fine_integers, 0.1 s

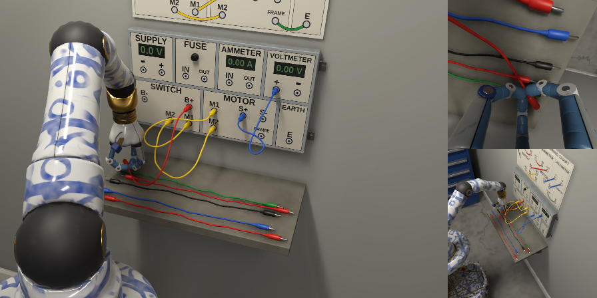R 598 209 846, 3 -4 -100, 29 96 -3, 2, tips 0 -2 133, 11 7 133, -10 6 131. Base. Camera -290 -312 1456, 85 25 -47, 30 -95 5
59800,20879,84643,4593,30752,-535,180,0,-176,13253,1109,734,13271,-1013,572,13128,0,0,0

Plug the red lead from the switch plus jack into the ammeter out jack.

54476,20460,85970,5283,30256,-338,0,0,225,12946,458,283,12819,-563,320,12876,2,-1,-2
